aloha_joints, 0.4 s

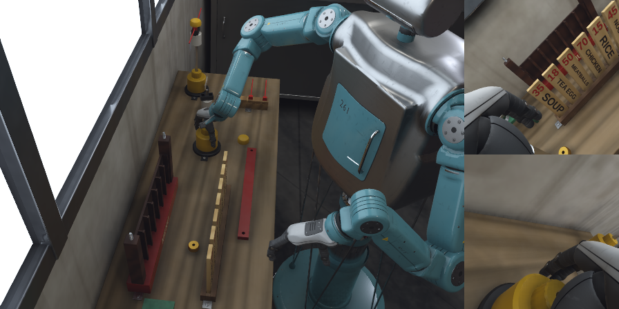R joints 38 62 -70 108 29 -96 135, 360 -420 61, 0 0 -100, 11 -99 0, 90, tips 15 -5 124, 22 99 125, 4 99 125. L joints 15 27 -1 130 45 -99 -6, 398 230 228, 0 0 -100, -82 57 0, 96, tips 15 12 123, 21 -106 124, 4 -106 125. Torso joints 415. Base. Camera 805 685 1065, -33 -66 -68, -91 41 4
[0.268, 0.469, -0.014, 2.275, 0.791, -1.735, -0.110, 1.00, 0.015, 0.012, 0.123, 0.021, -0.106, 0.124, 0.004, -0.106, 0.125, 0.668, 1.077, -1.227, 1.893, 0.514, -1.682, 2.359, 0.93, 0.015, -0.005, 0.124, 0.022, 0.099, 0.125, 0.004, 0.099, 0.125, 0.415, 0.000, 0.000, 0.000]

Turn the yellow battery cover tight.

[0.268, 0.469, -0.014, 2.275, 0.791, -1.735, -0.110, 1.00, 0.015, 0.012, 0.123, 0.021, -0.106, 0.124, 0.004, -0.106, 0.125, 0.601, 1.345, -1.346, 2.040, 0.188, -1.050, 1.837, 0.93, 0.015, -0.005, 0.124, 0.022, 0.099, 0.125, 0.004, 0.100, 0.125, 0.415, 0.000, 0.000, 0.000]
